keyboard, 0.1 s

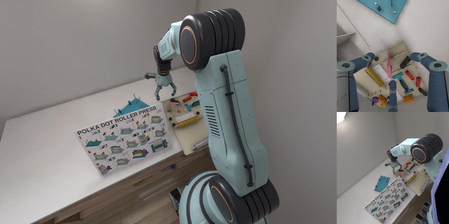R -27 571 550, -2 100 0, 59 1 81, 90, tips 0 -53 147, 46 26 147, -46 27 147. Base. Head -26 54. Camera 732, 0 81 58, 100 0 0

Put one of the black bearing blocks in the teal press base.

> d16 f8 w9 x1
